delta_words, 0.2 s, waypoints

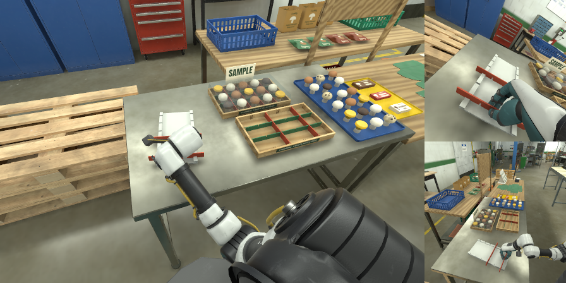R -123 590 481, -18 98 1, -12 -3 99, 0, tips 15 38 124, 24 54 126, 6 53 126, -9 40 63, -21 39 58. Base. Head -43 46. Camera 1471, 1 73 68, 100 -2 0

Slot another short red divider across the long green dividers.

R up 15 away 1 tipaway 0t501504499i499497500m500496499r500500498l500501498 B500500500 E501500
